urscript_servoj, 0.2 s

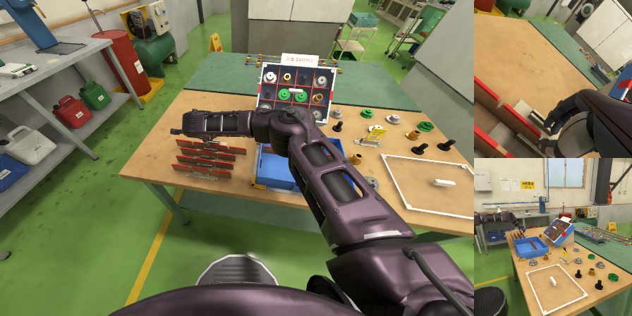R joints 86 -4 -104 70 51 -75 95, 578 115 63, 4 -1 -100, 98 -18 4, 14, tips 13 26 104, 20 53 105, 5 53 105, -9 34 55, -18 32 50. Torso joints 635. Base. Head 0 52. Camera 127 -1 529, 62 0 -79, 0 -100 0
servoj([1.5089, -0.0637, -1.8147, 1.2220, 0.8865, -1.3165, 1.6525])
rq_move(211)
set_thumb([0.013, 0.026, 0.104])
set_index([0.020, 0.053, 0.105])
set_middle([0.005, 0.053, 0.105])
set_ring([-0.009, 0.034, 0.055])
set_little([-0.018, 0.032, 0.050])
set_torso([0.635])
set_base([0.000, 0.000, 0.0000])
set_head([0.0000, 0.9068])

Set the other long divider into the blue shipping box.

servoj([1.4504, -0.0658, -1.7847, 1.1920, 0.8271, -1.3156, 1.6332])
rq_move(234)
set_thumb([0.013, 0.030, 0.104])
set_index([0.020, 0.049, 0.105])
set_middle([0.005, 0.049, 0.105])
set_torso([0.634])
set_head([0.0000, 0.9049])
